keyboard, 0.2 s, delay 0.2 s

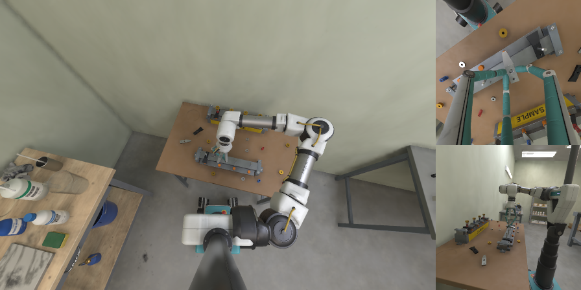R 26 903 338, -3 100 0, -28 -1 96, 14, tips 0 -10 197, 20 12 200, -6 -3 197. Base. Camera 1028, 0 91 41, 100 0 0

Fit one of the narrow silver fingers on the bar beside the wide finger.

> f6 x14
